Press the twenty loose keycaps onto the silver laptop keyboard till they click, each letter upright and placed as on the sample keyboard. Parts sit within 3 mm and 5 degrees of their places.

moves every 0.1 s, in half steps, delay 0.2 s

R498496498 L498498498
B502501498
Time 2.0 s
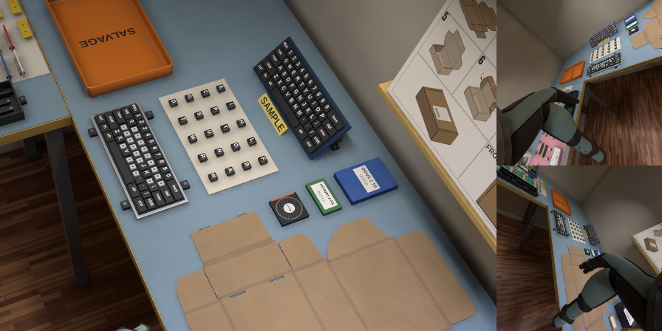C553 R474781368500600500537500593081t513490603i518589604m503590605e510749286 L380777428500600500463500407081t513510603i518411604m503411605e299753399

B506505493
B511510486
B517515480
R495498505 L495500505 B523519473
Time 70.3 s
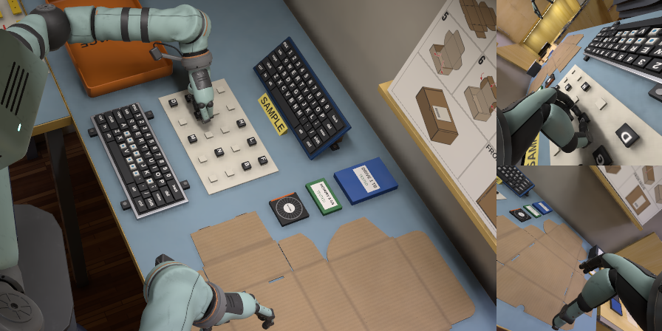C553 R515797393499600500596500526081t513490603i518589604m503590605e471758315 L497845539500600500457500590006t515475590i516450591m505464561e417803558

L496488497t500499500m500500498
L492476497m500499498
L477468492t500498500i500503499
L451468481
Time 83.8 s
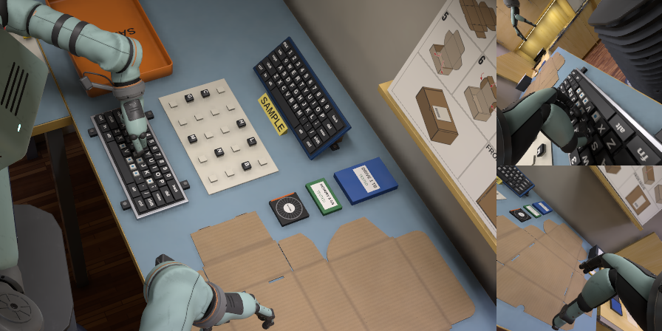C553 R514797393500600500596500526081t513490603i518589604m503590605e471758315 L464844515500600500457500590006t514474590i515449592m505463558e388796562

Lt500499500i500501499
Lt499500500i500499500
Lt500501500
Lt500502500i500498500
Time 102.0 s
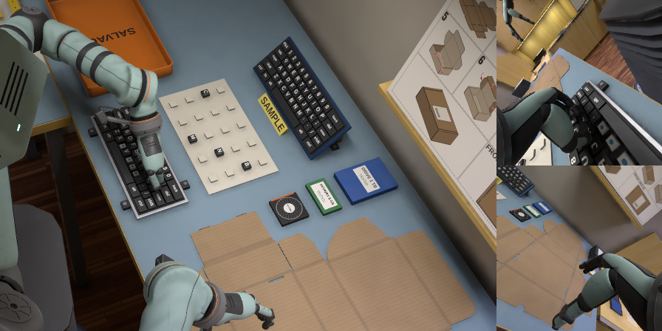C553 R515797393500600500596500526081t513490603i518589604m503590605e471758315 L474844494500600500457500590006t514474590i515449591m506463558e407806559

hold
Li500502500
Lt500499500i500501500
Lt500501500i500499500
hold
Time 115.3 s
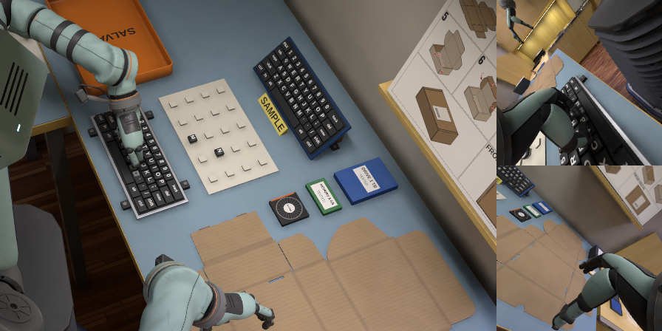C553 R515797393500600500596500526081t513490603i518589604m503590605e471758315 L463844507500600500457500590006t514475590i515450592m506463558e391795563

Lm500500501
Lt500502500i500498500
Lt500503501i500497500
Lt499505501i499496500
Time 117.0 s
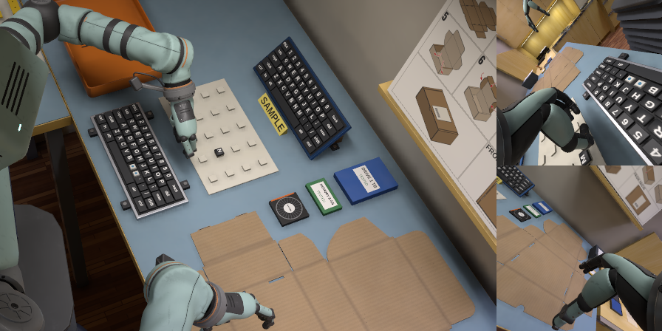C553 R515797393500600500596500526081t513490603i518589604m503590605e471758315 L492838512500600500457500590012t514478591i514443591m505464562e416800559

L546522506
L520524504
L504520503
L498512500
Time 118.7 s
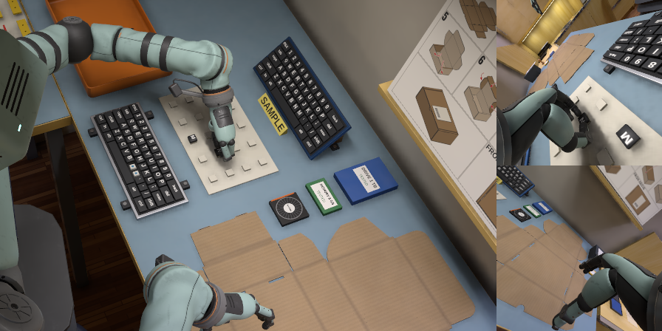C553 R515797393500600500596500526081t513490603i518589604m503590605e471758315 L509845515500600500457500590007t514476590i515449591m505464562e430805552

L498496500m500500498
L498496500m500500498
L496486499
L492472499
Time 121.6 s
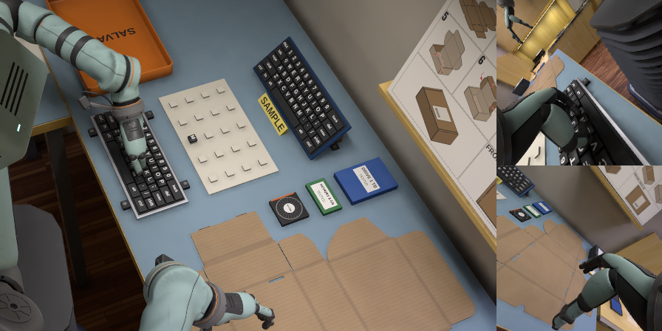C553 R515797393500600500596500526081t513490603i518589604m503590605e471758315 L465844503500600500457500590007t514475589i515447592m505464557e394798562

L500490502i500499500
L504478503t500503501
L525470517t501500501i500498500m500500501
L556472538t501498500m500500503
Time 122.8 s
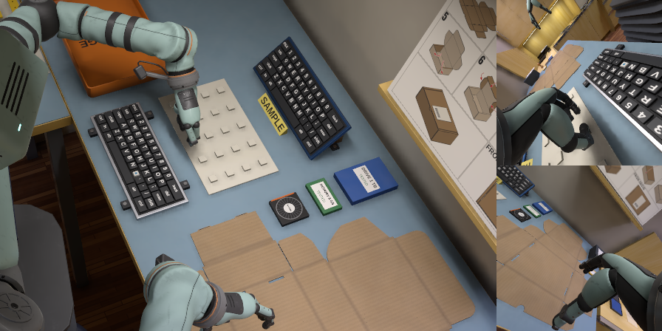C553 R515797393500600500596500526081t513490603i518589604m503590605e471758315 L492840521500600499457501590012t514478590i514443592m505464562e414799560

L500510500
hold
hold
L498498500i500501499
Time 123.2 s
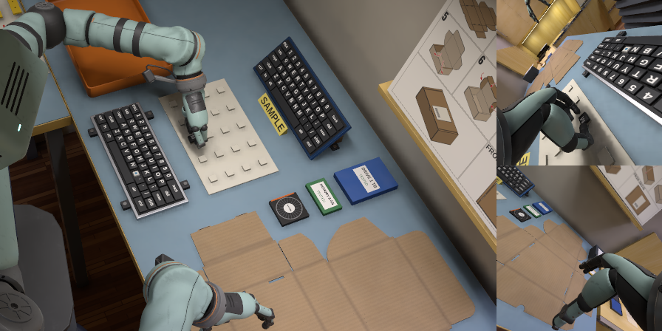C553 R514797393500600500596500526081t513490603i518589604m503590605e471758315 L494845523500600500457500590012t514477590i514443592m505464562e415802558

Lt500496500i500506499
hold
Lt500496500
Li500505500
Lt500502500i500501500
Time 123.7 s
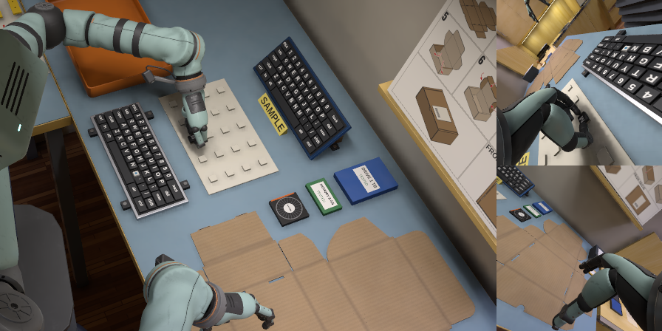C553 R515797393500600500596500526081t513490603i518589604m503590605e471758315 L495845523500600500457500590007t514475590i515447591m505464562e415802558

Lt500501499i500502499m500500499
Lm500500498
Lt500498499i500503499
L498496500m500500498
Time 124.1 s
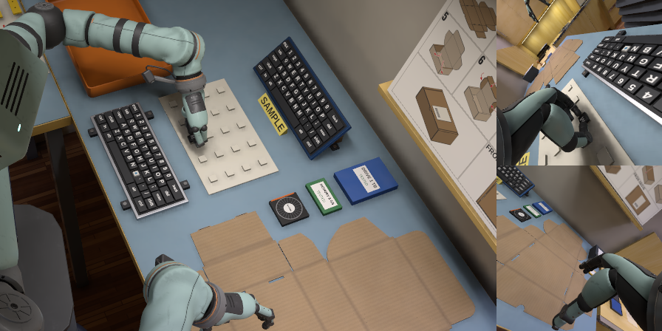C553 R514797393500600500596500526081t513490603i518589604m503590605e471758315 L494845523500600500457500590007t514475590i515449592m505464562e415802558

L498494500m500500498
L496486497
L493472495m500499498
L474466477
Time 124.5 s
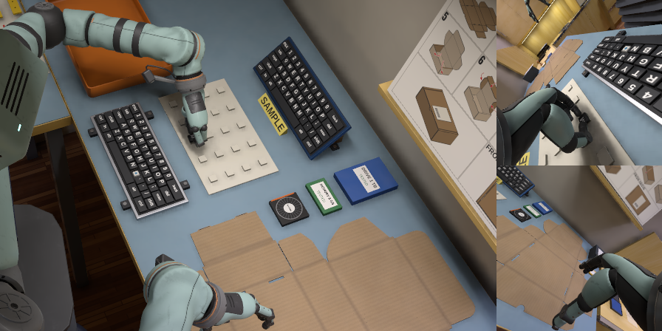C553 R515797393500600500596500526081t513490603i518589604m503590605e471758315 L494845523500600500457500590006t514475590i515450591m505464559e415802558

L445470454
L428480438
L424492434e458498507
L424500434
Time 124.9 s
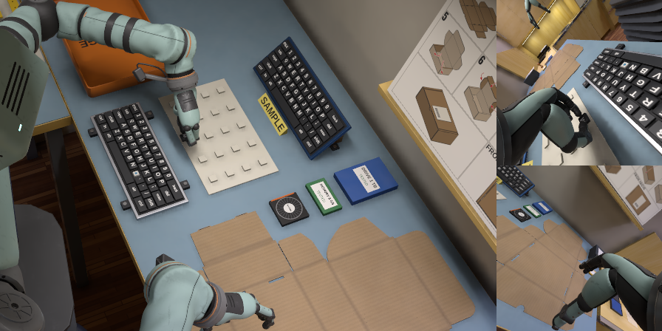C553 R515797393499600500596501526081t513490603i518589604m503590605e471758315 L489839518501600500457500590006t514475590i515450592m505463557e411798561

L424506434
L438512446
L461518467
L480520484
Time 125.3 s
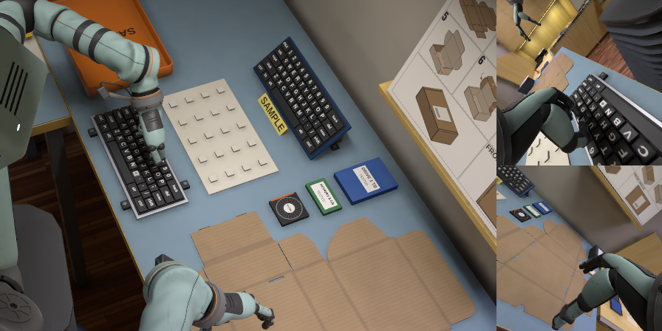C553 R514797393499600500596500526081t513490603i518589604m503590605e471758315 L472839503501600501457500590006t514475590i515450592m505463557e402797562

L493518495
L496512497
hold
hold
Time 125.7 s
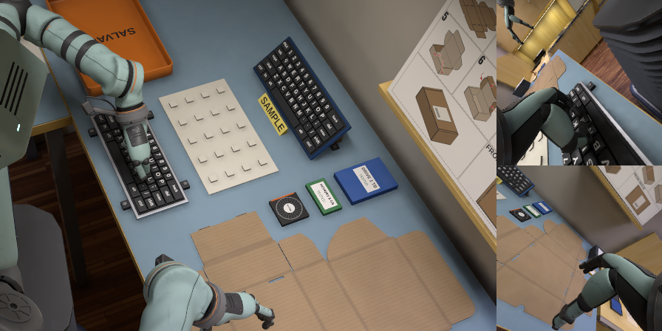C553 R515797393499600500596500526081t513490603i518589604m503590605e471758315 L467843499501600500457500590006t514475590i515450592m505463557e399799562

hold
Li500501500
Lt500501500i500499500
hold
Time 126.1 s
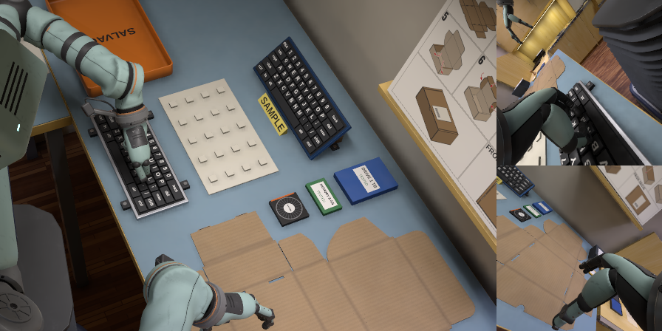C553 R515797393500600500596500526081t513490603i518589604m503590605e471758315 L467844498500600500457500590006t514475590i515449592m505463557e399800562

Lt500502500i500498500
Lt500503500i500497500
Lt499504501i499496500
Lt499504501i499496501
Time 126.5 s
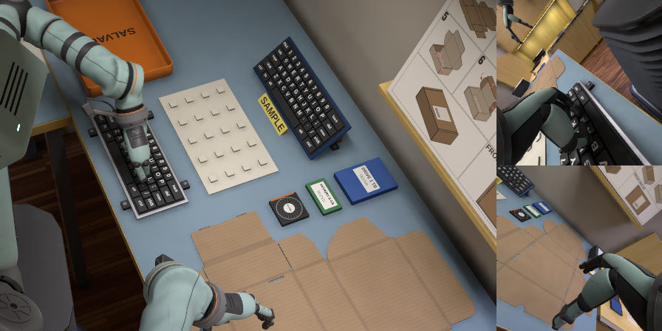C553 R514797393500600500596500526081t513490603i518589604m503590605e471758315 L467844498500600500457500590007t514475589i515449591m505463557e399800562

hold
L500490502t500503501i499497501
L500478502
L498464502t501499501m500500502
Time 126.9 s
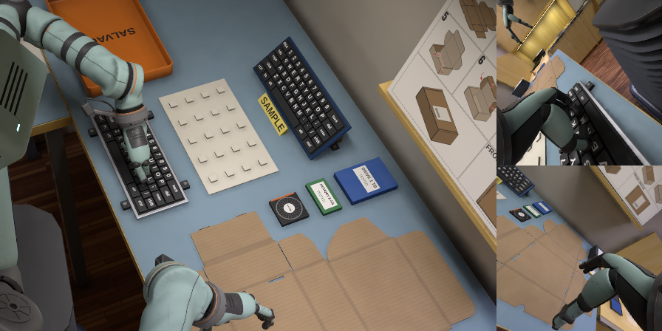C553 R514797393500600500596500526081t513490603i518589604m503590605e471758315 L467844498500600500457500590013t513479590i515445592m505463557e399800562

L495454503t501498500m500500503
L497462504m500500504
Lt501498500
Lm500500502
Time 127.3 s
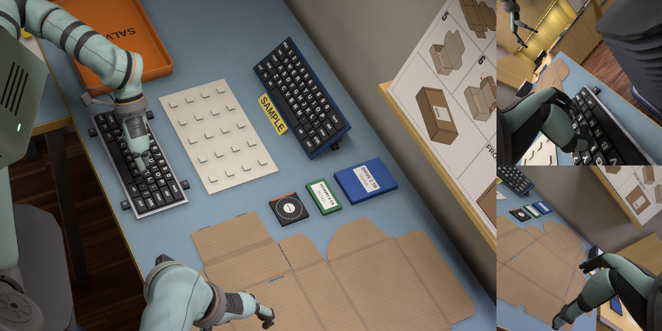C553 R515797393500600500596500526081t513490603i518589604m503590605e471758315 L467836499501600500457500590013t514479591i514443592m505463559e399795563

L498498500
hold
Lt504498501i500497501m500500502
Lt523487501i499482506m500499515
Lt537471494i501459504m498472540
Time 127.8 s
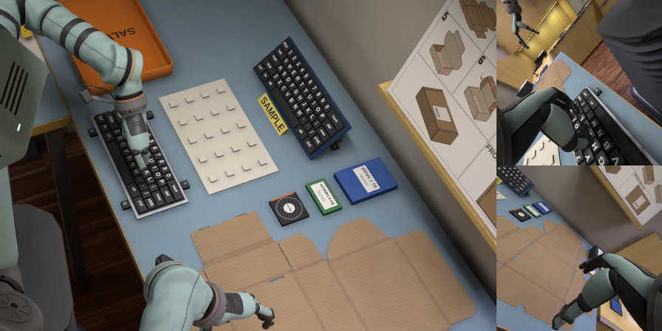C553 R515797393499600500596500526081t513490603i518589604m503590605e471758315 L467835499500600500457500590012t515477591i514443592m505463562e399793563

Lt537457483i504447492m498427535
Lt518451473i506458487m499412509
Lt498458473i507478488m501432485
Lt491475483i506492493m501477488
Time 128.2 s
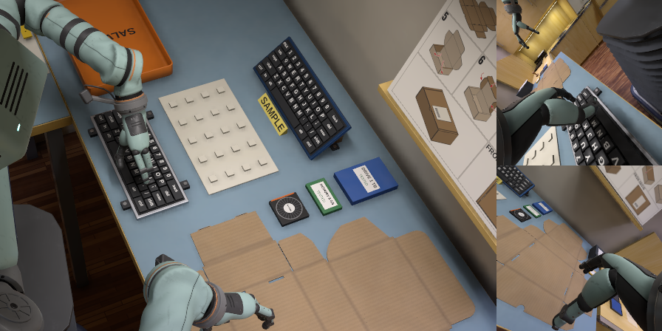C553 R515797393500600500596500526081t513490603i518589604m503590605e471758315 L467835499500600500457500590026t555447584i515397594m502421607e399793563

Lt492490494i502500500m500496497
Lt496505505i496520515m500523513
Lt493519511i492549523m500560510
Lt485531510i494569517m501581481
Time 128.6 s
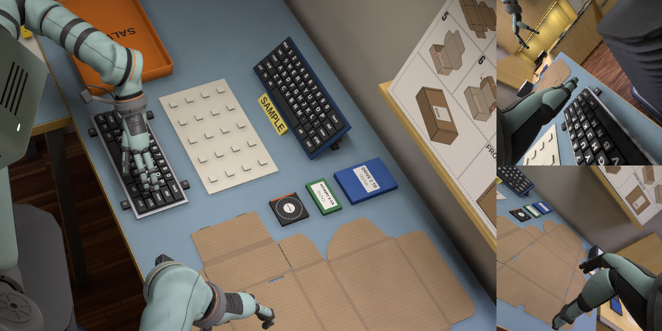C553 R515797393500600500596500526081t513490603i518589604m503590605e471758315 L467835499500600500457500590021t550415563i521384586m503378592e399793563

Lt475538501i498557506m502562463
Lt476530495i500531499m501530465
Lt484520495m501507484
Lt490511498i500503499m500502494
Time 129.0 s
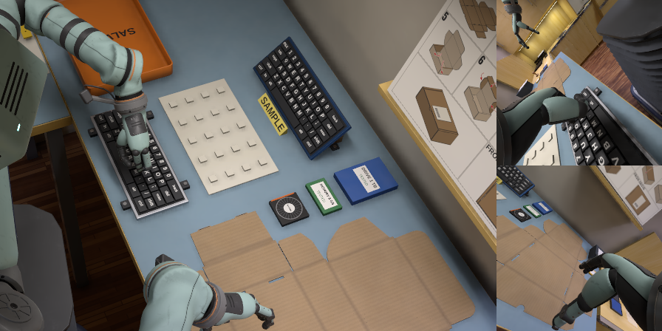C553 R515797393500600500596500526081t513490603i518589604m503590605e471758315 L467835499500600500457500590000t532447573i514451607m505460575e399793563

Lt496503498i500504499m500501495
L498504500t499501499m500500496
L498516500t499501499
L498526500t499501499i500501500
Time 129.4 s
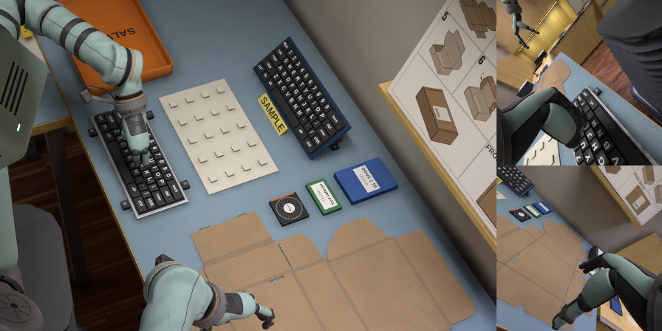C553 R515797393500600500596500526081t513490603i518589604m503590605e471758315 L467835499500600500457500590000t519462569i514458605m505464564e399793563

L498532500t499501499
L500526500t499500499e497528491
L498520502
L495522503
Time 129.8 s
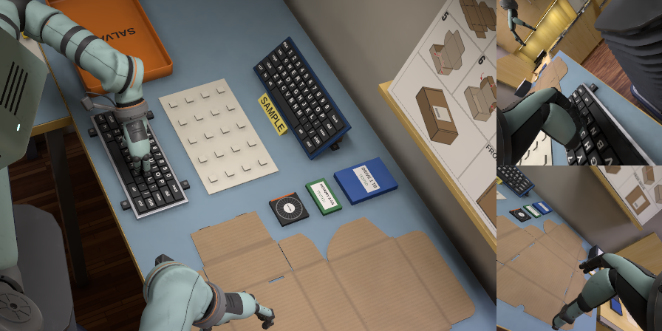C553 R514797393500600500596500526081t513490603i518589604m503590605e471758315 L467840499501600499457501590000t518463568i515461604m505463563e399797563

hold
Li499496501
hold
Li499494502
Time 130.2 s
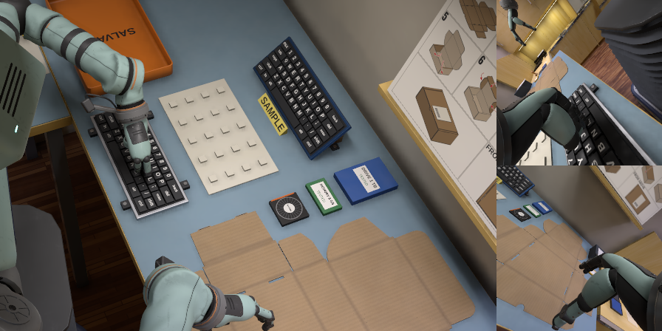C553 R515797392499600500596500526081t513490603i518589604m503590605e471758315 L467841498501600499457501590000t518463568i515463603m505463563e399798562

L495522507
L495524507i499494502
L493512507
L493490507
L489482514i499493502
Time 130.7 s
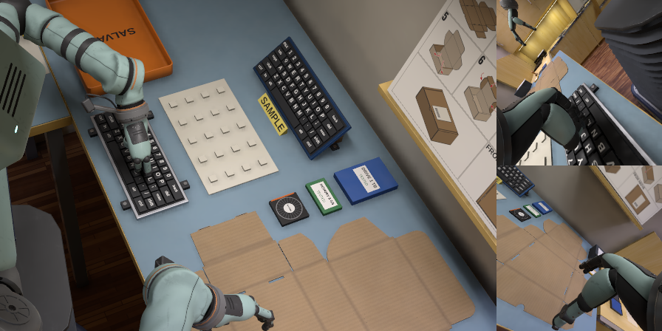C553 R514797392500600500596500526081t513490603i518589604m503590605e472758315 L467841498501600499457501590000t518463568i515463603m505463563e399798562

L485484528i500499501
L484506523
L490532510
L498532502i500503499
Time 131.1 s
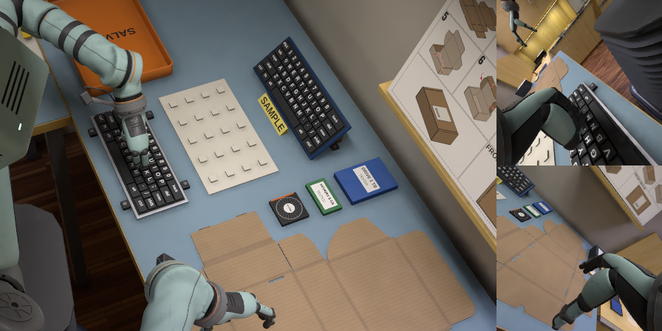C553 R515797393499600500596501526081t513490603i518589604m503590605e471758315 L466839502500600500457500590000t518463568i514456606m505463563e396794563

Li500502499
L499510508i500503499
L496488509i500502499
L493480519i501505499
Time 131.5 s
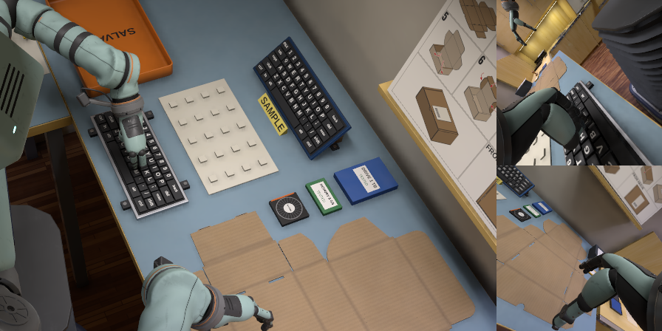C553 R514797392500600500596500526081t513490603i518589604m503590605e471758315 L465841502501600499457501590000t518463568i514458605m505463563e395795563

L485484530
L484506523i500501500
L492532509
L498532502
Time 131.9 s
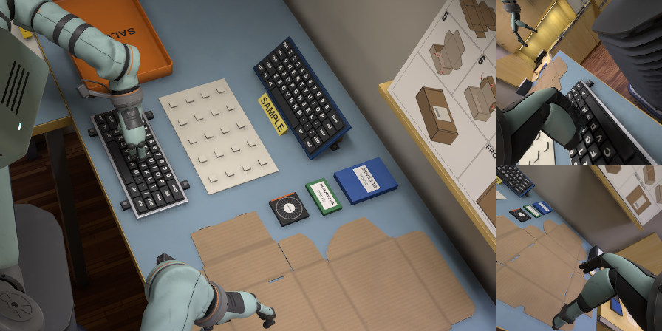C553 R515797393499600500596501526081t513490603i518589604m503590605e471758315 L463839507500600500457500590000t518463568i515460604m505463563e392790564

L497526504e499526494
L497512506
L495488507
L487480528i499495502
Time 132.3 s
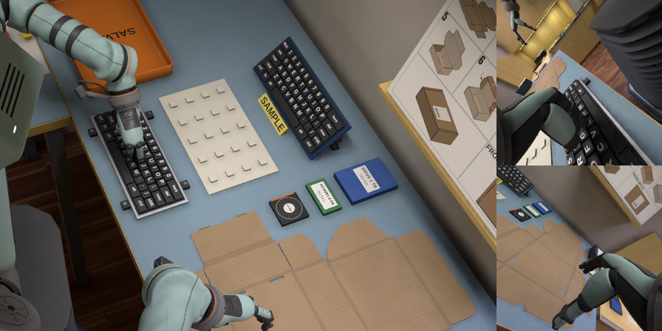C553 R514797392500600500596500526081t513490603i518589604m503590605e471758315 L463841507501600500457501590000t518463568i515465603m505463563e391793563

L472484554
L471506548i500499500
L486532520
L497532504
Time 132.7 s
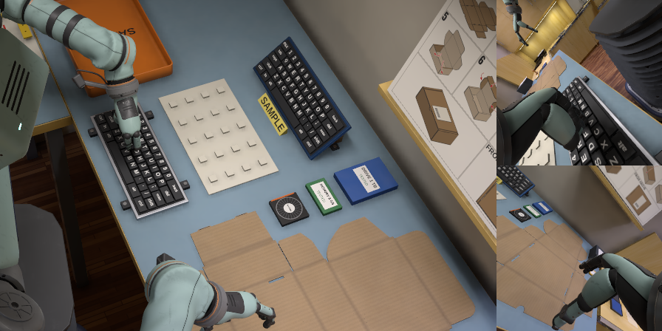C553 R515797393499600500596501526081t513490603i518589604m503590605e471758315 L460839514500600500457500590000t518463568i514460605m505463563e385786564

L497528504i500501500
L495512507i500498501
L494490509i500497501
L496482513i499496501
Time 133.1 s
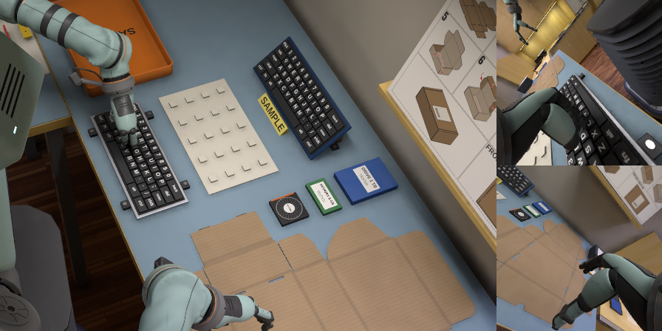C553 R514797392500600500596500526081t513490603i518589604m503590605e471758315 L459841515501600500457501590000t518463568i515464603m505463563e384787564

L495484519i499498501
L494492532i500499500
L494494546i500499501
L495496548
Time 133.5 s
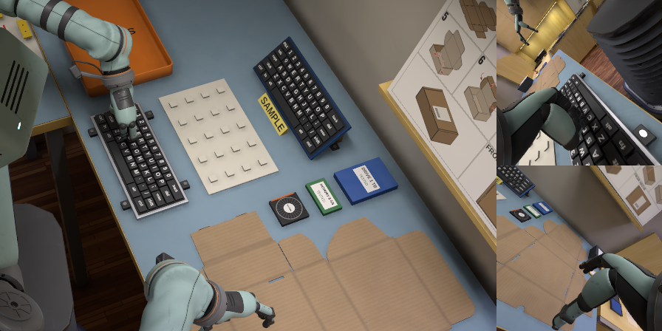C553 R515797394500600500596500526081t513490603i518589604m503590605e471758315 L458839519500600500457500590000t518463568i515461604m505463563e382784564

L497498538
L498512522
L497534506
L496534499
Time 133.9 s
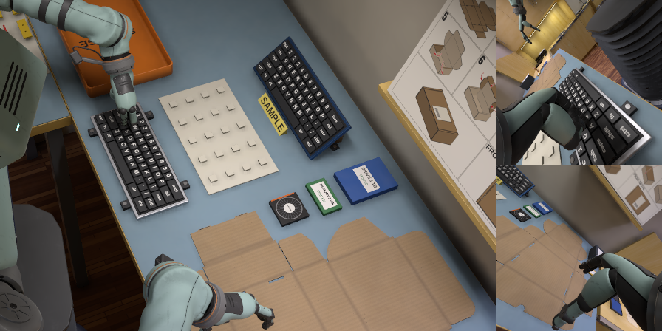C553 R514797393500600500596500526081t513490603i518589604m503590605e471758315 L458838528501600500457501590000t518463568i515461604m505463563e380782564

Li500498501
L493512505i499497501
L493490505
L499482494i499495502
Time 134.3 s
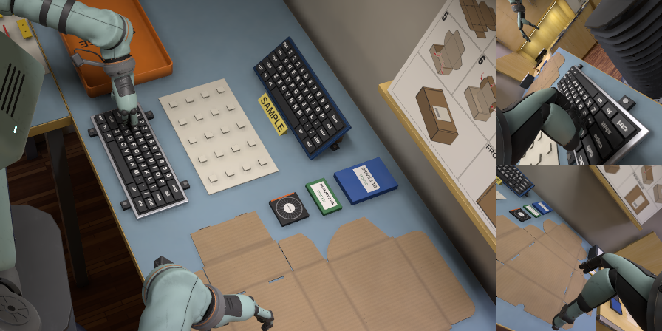C553 R514797392500600500596500526081t513490603i518589604m503590605e471758315 L458841528501600500457501590000t517464568i515465603m505463563e380785563

L509484475i499496501
L509504471i500498501
L505530483
L501532496i500501500
